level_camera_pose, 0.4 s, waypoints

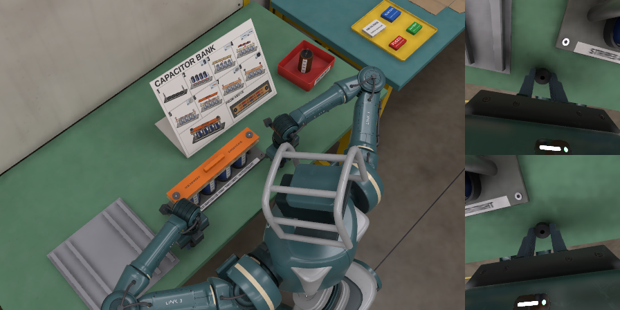R 140 1376 812, 1 100 0, 70 0 71, 29. L -143 1378 536, -1 100 -1, 72 2 70, 28. Base. Camera 1394, -1 85 52, 100 1 0
R535844453501600500570500571029 L464844384499600499572502570028 B500500500

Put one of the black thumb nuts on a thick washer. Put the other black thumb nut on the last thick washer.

R535841453500600499571500570000 L464834384500600498571501570000
